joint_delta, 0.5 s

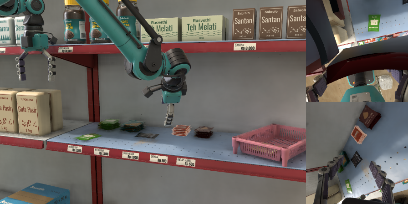R joints 42 59 137 46 75 13, 668 -511 737, 66 34 -67, -59 -32 -74, 80. L joints -26 31 121 0 90 26, 539 -72 843, 0 0 -100, 0 -100 0, 116. Torso joints 18. Camera -349 -863 935, 92 36 -15, 37 -93 -1

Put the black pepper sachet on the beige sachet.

R482513492512559444500
